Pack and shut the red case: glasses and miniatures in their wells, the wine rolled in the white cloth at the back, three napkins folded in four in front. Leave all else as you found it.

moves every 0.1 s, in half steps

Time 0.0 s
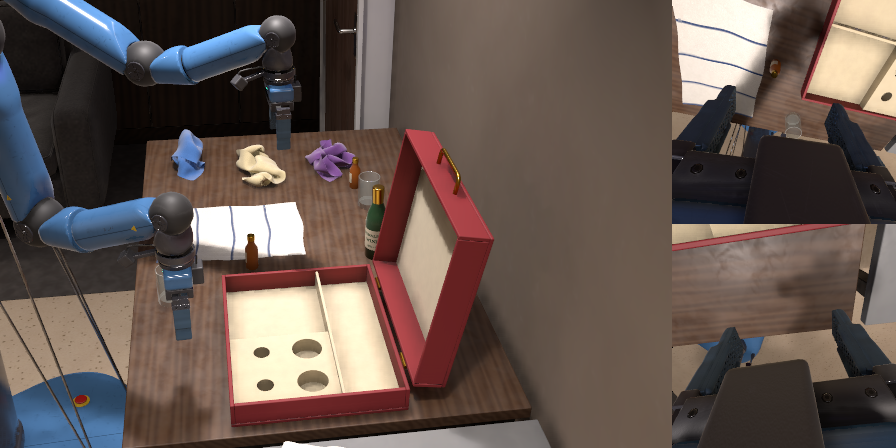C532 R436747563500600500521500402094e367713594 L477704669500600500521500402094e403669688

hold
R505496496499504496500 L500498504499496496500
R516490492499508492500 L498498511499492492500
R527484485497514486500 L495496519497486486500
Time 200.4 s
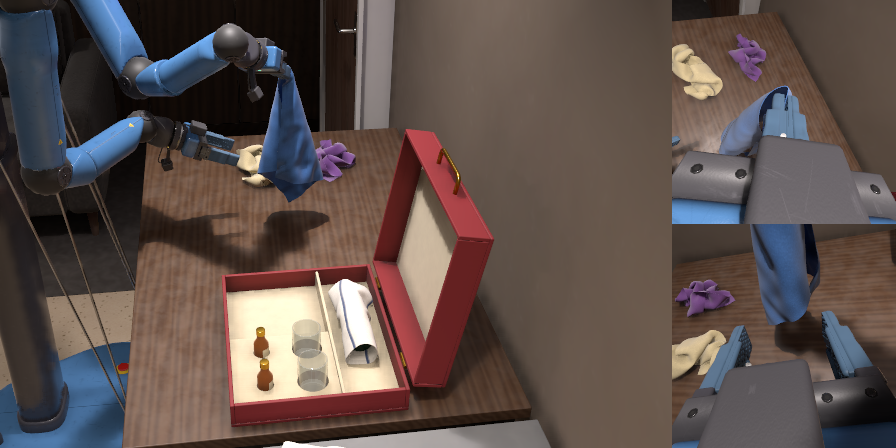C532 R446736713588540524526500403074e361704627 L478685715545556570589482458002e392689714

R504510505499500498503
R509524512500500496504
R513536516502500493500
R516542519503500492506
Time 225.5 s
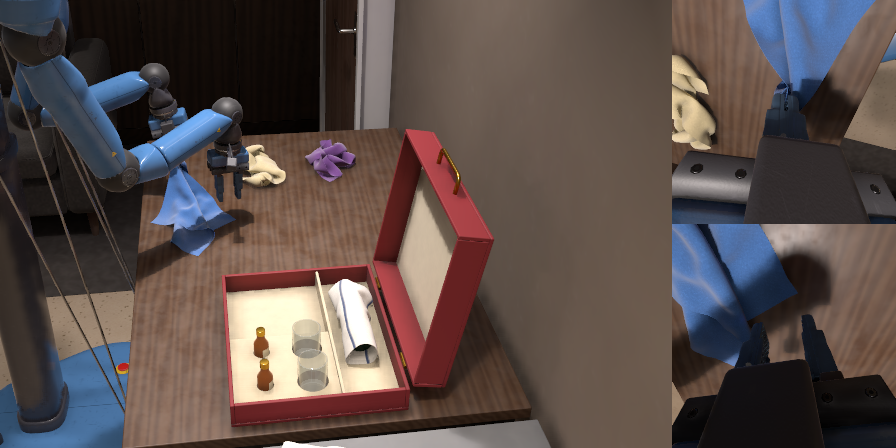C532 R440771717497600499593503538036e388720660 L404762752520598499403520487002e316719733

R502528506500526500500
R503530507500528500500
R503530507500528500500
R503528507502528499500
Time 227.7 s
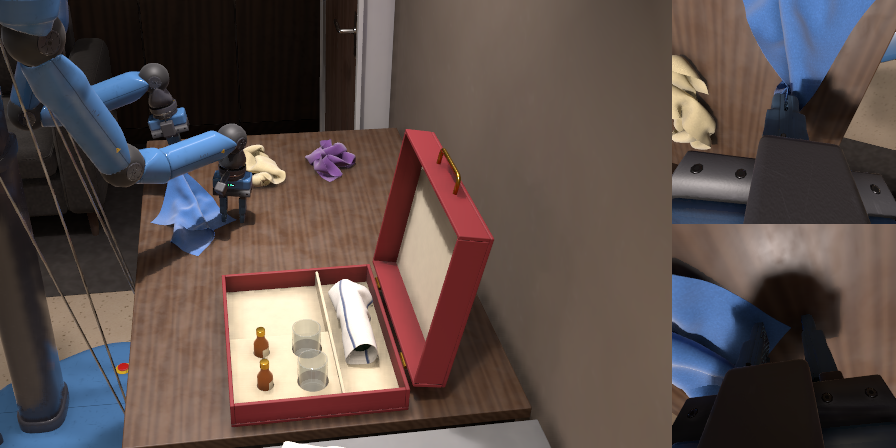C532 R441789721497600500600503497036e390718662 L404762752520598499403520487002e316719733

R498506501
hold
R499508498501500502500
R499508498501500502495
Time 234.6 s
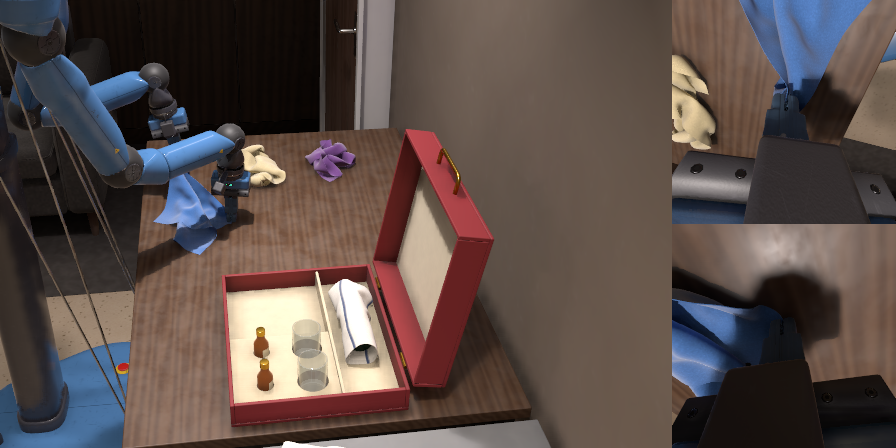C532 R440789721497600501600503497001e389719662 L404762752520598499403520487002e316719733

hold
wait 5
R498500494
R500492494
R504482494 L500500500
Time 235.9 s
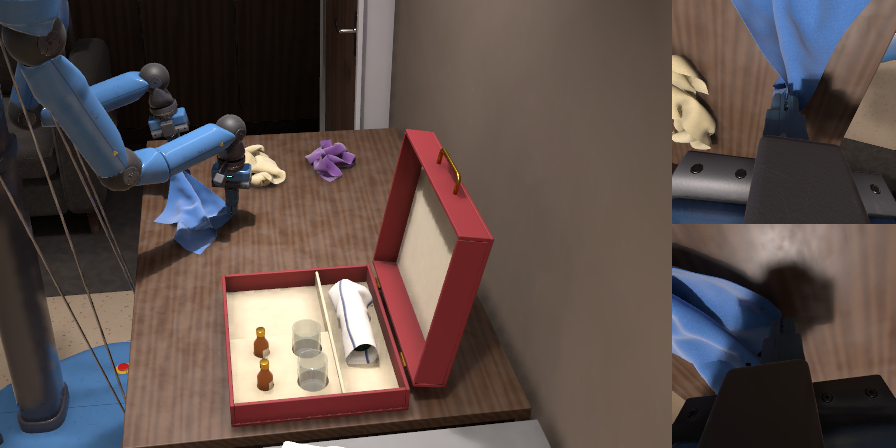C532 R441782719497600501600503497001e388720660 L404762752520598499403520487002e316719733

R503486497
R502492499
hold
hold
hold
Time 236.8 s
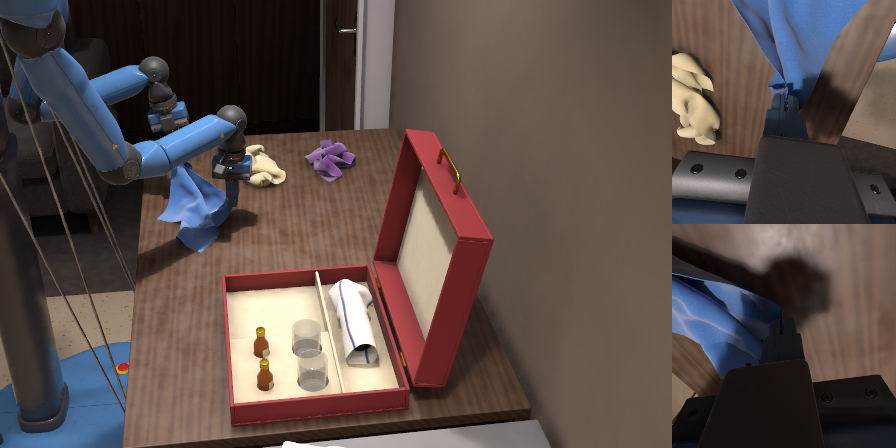C532 R442776719497600501600503497001e389716660 L405758752520598499403520487002e316716733

R497450499e500458500 L499450498e501458502
R500452500e501458502 L500452500e501460502
R500462500e501458502 L500462500e500458500
R500480500e501466502 L500478500e497466499
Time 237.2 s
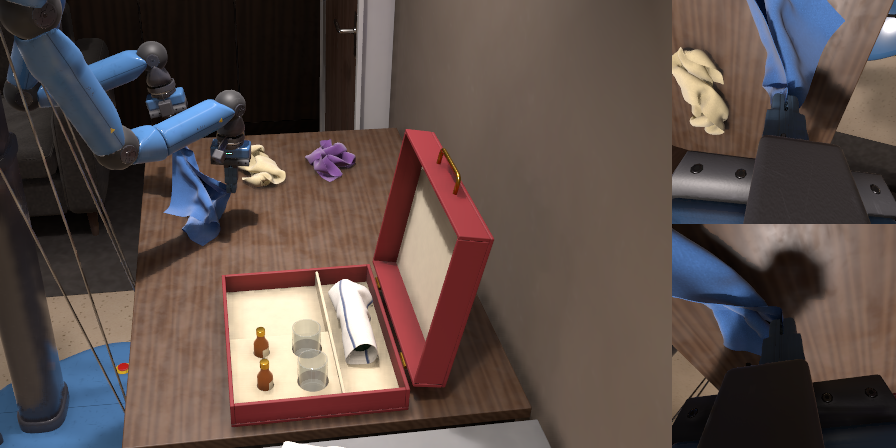C532 R442765719497600501600503497001e389706660 L404747752520598499403520487002e317706733

R500494500 L500494500
hold
hold
hold
hold
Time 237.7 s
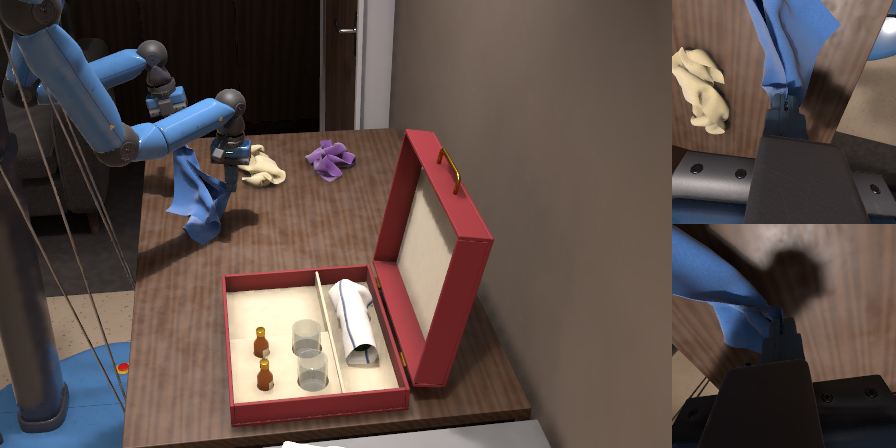C532 R442765719497600501600503497001e389705660 L404747752520598499403520487002e316704733

R499498498 L500498500500498500500
R502492493 L505494496498492501500
R506484487501498497500 L510488492496484500500
R508476482502498495500 L515484490491474499500
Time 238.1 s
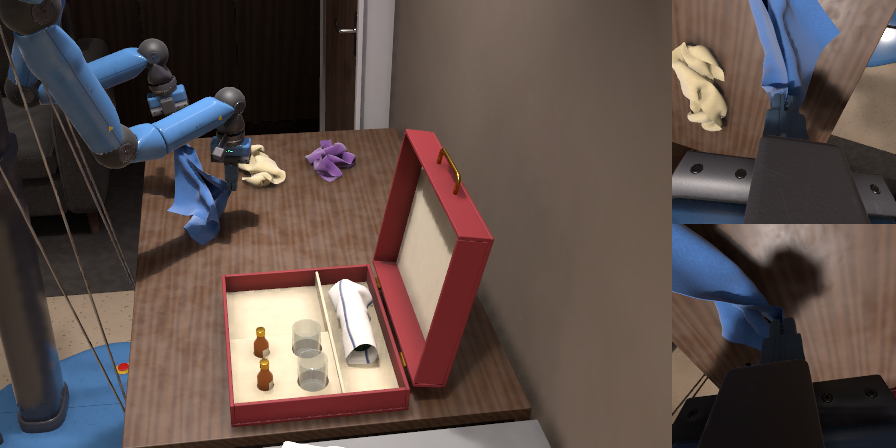C532 R442763717498600501600502498001e388705659 L406745751521598499404520478002e317705734

R511470479503498492500 L519480488489468498500
R512468476505498492500 L520478486487466499500
R511468474504498494500 L520478486487464501500
R512468476504496494500 L521478488487464501500
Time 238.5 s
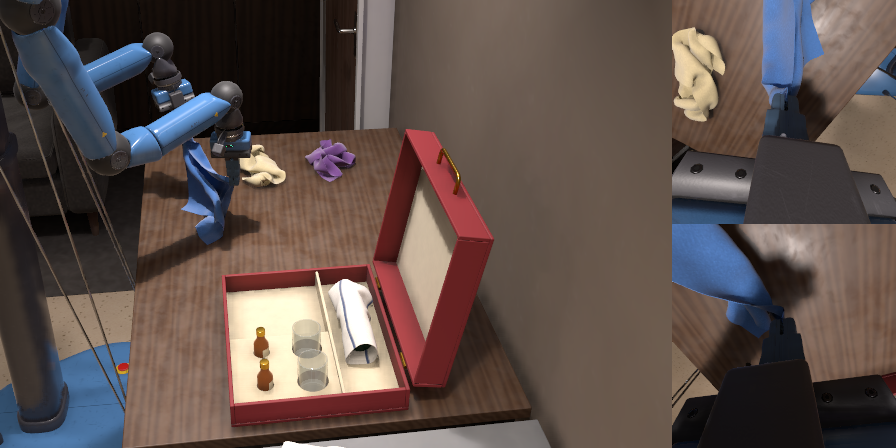C532 R445756711503600505600497499001e385707655 L410741748522597495414517452002e322707736

R510468477503496492500 L521478488489466498500
R510468477503498492500 L521478488489466498500
R512468476504498494500 L521476488487464499500
R510468477504498494500 L521476488487464499500
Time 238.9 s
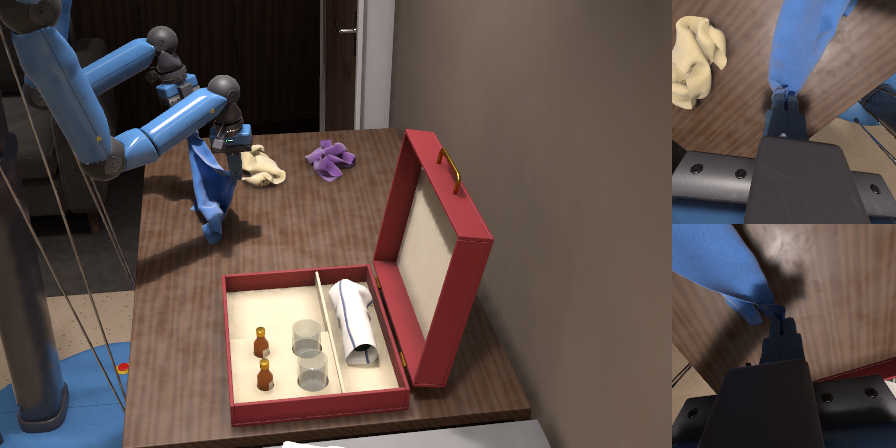C532 R447749706508599508600492501001e383708651 L415736745525597492431512429002e326708738

R512468476503498492500 L520478486489466498500
R512468476503496492500 L521478488489466498500
R510468475504496494500 L519478488487464501500
R510470475504498494500 L519478488487464501500
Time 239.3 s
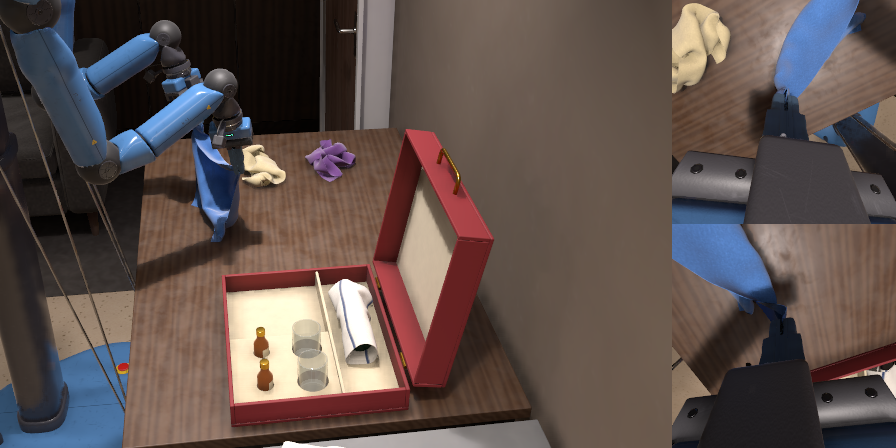C532 R450742701513598512599486503001e382709648 L420731742528596491452505412002e331709739

R510472475503498492500 L521480488487466501500
R507472474504498494500 L520480486486466501500
R503474473505496496500 L518482486486466501500
R503474473505496496500 L517482489486466501500
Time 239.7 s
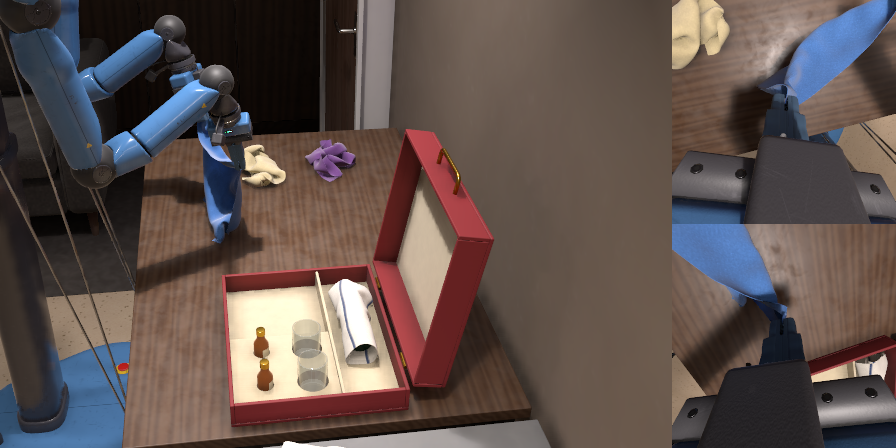C532 R451736696517597515598482505001e380710645 L423727740530595489474497404002e336710741

R503474473504496494500 L517482489484466502500
R504476471504496494500 L518482486484466502500
R504476471505496496500 L518484486486466503500
R503474473505498496500 L519484488486466503500
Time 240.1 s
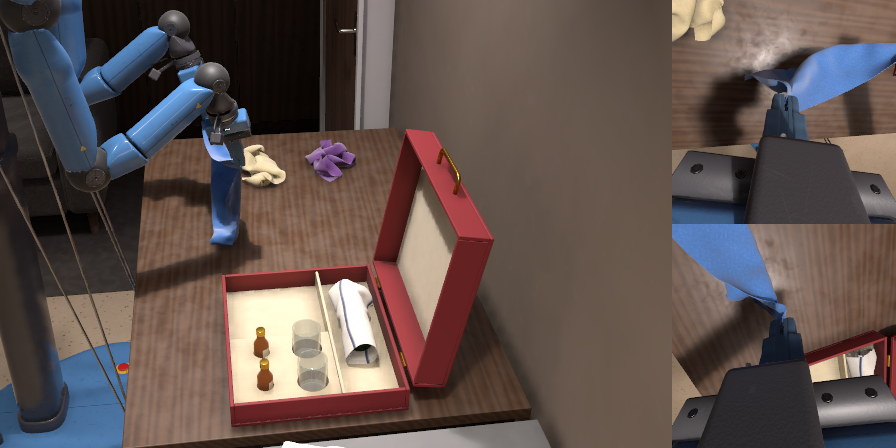C532 R452730689520596520597478507001e378710642 L428723737531594486503484401002e342711741

R503476473504498494500 L519482488484468502500
R503476473504496494500 L517482489484468502500
R502474471505496496500 L517482489484466502500
R504474471505496496500 L518482486484466502500
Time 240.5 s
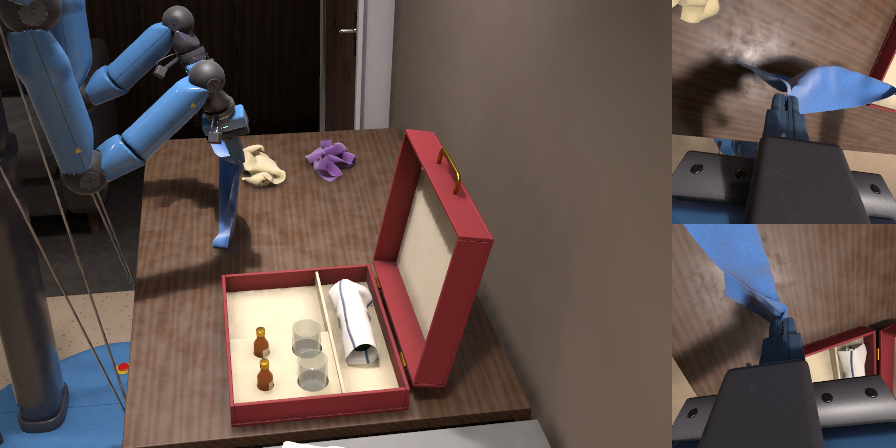C532 R452724682523594524596474509001e376711640 L432719734534592482528472408002e347711741

R503476473505496496500 L519482488486466501500
R503476473505496496500 L517484489486466503500
R501478476504496494500 L515484490484466504500
R500482478502498495500 L512486491482466505500
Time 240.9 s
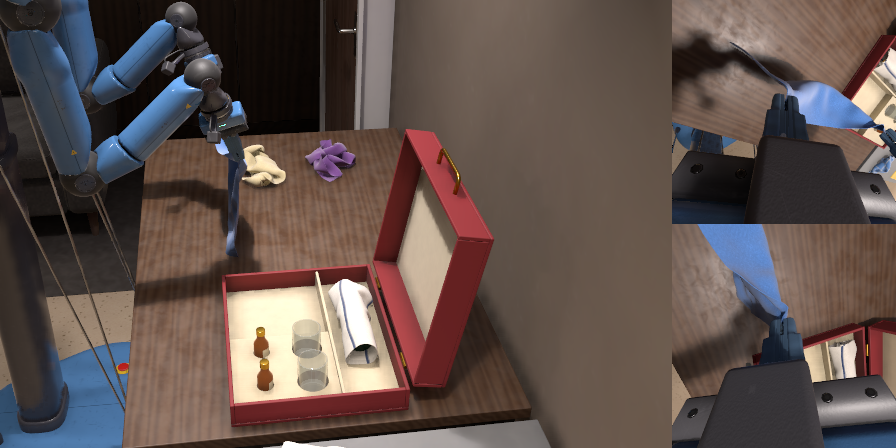C532 R453720677526592528595470510001e376711639 L436716732536591481551463422002e351711742

R497484482503498497500 L507490491483468507500
R496484484504498499500 L505492492483468507500
R495486487504498499500 L505492492483468507500
R497488486503496497500 L506490493483468507500
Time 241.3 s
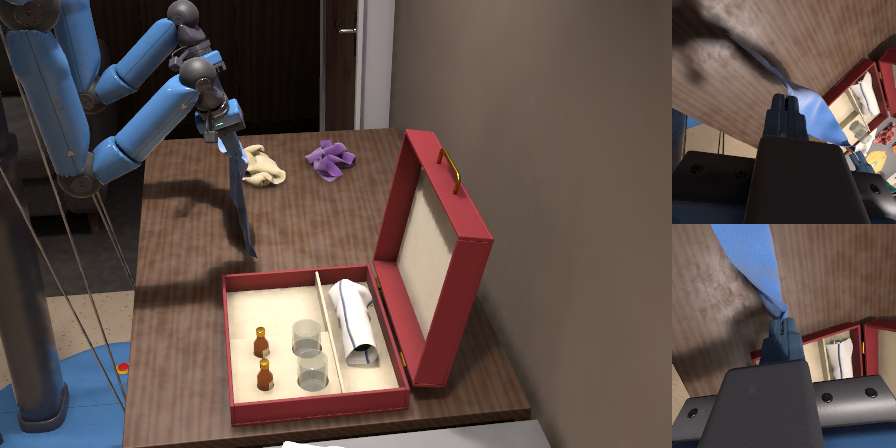C532 R452716673527591531594468511001e375711638 L437714730536591478570458443002e353711742

R497488486503496497500 L506492493483468507500
R497488486504498499500 L505492492481468507500
R495488487504498499500 L505492492481468507500
R495488487503498497500 L506492493483468507500
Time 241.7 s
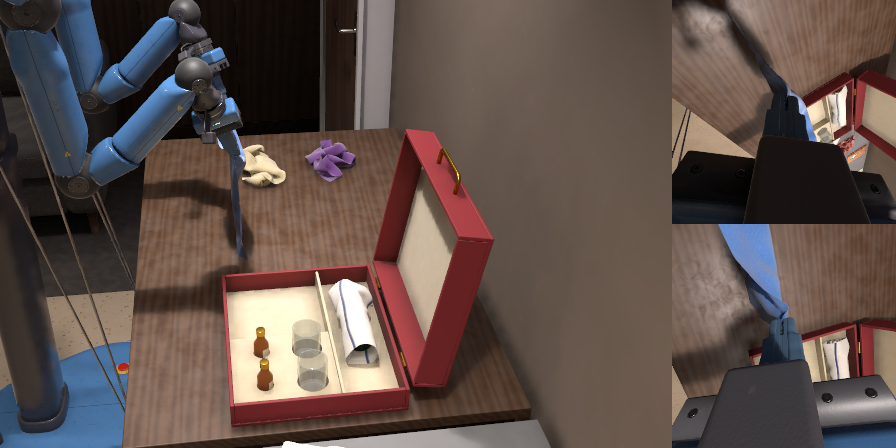C532 R451714671528590534593467512001e374711637 L438712728537590475583456465002e355711742

R497488486503498497500 L505492492483468507500
R497488486504498499500 L505490492483468507500
R495488487504496499500 L506490493483468507500
R497488486503496497500 L506492493483468507500
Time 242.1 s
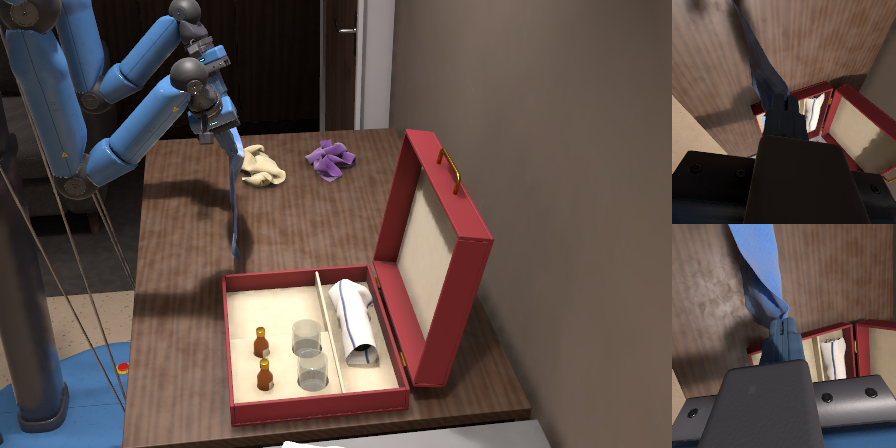C532 R450711667529588537592464514001e373711636 L440710727539588473591458495002e357711742

R497488486 L503494492483470507500
R496490489501498497500 L502494495487476505500
R498494494 L503496497491484504500
R499498498502500499500 L501498497494492502500
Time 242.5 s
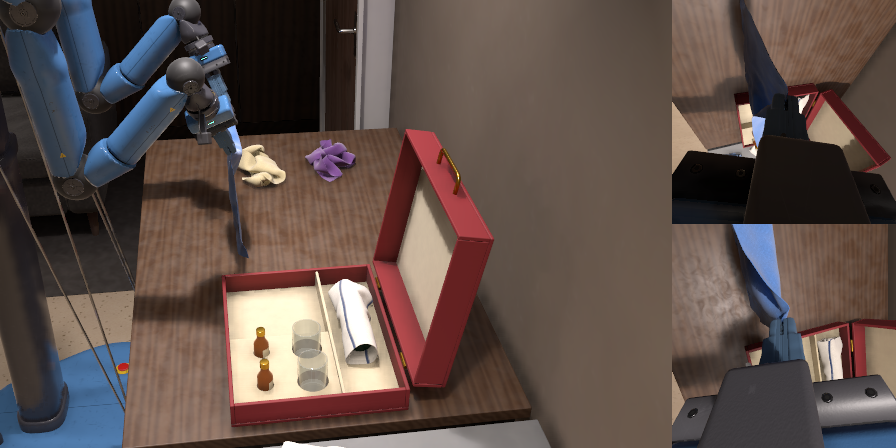C532 R450710665530587539592463514001e373711636 L441709725540587472592462513002e357711742

hold
hold
hold
hold
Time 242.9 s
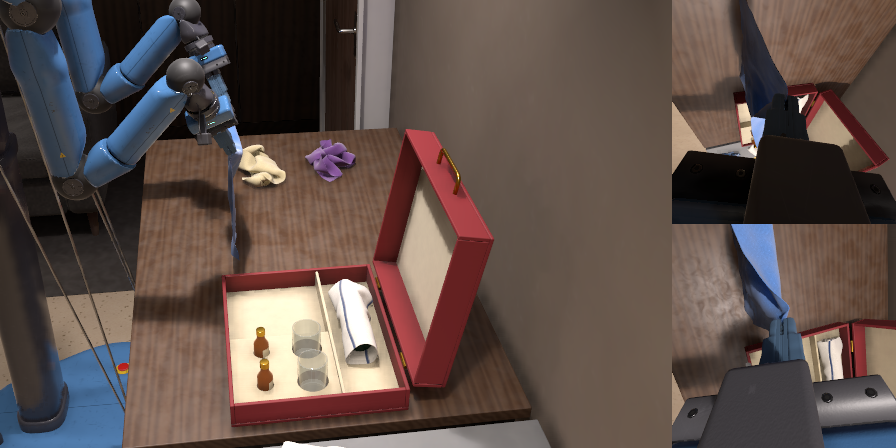C532 R450710665530587539592463514001e373711636 L441709725540587471592462514002e357711742

hold
hold
hold
hold
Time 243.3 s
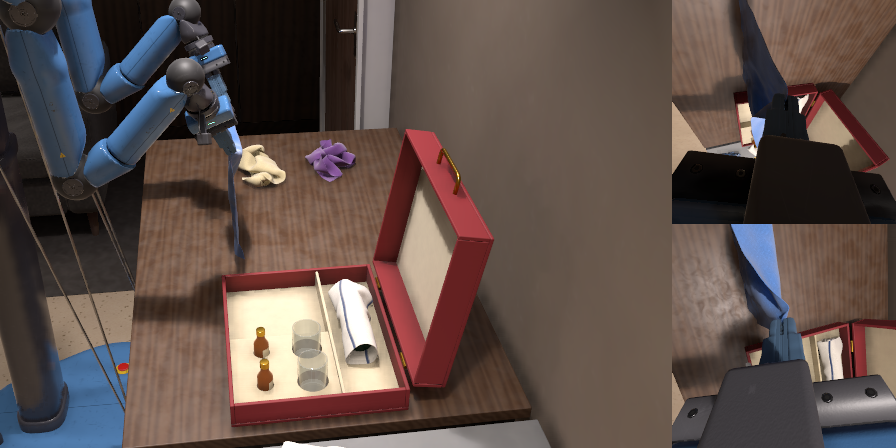C532 R450710665530587539592463514001e373711636 L440709725540587471592462514002e357711742

hold
hold
hold
R500500494 L500502504
R500502489499500498500 L498504511
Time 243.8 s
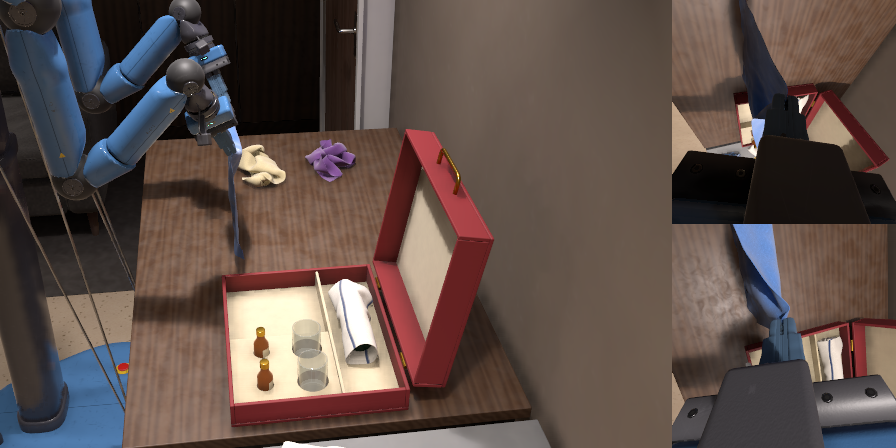C532 R450710665530587539592463514001e373711636 L441710726540587471592462514002e357711742

R502504489 L498504511501498497500
R501504491501500497500 L497504510
R500502494 L498502507
hold
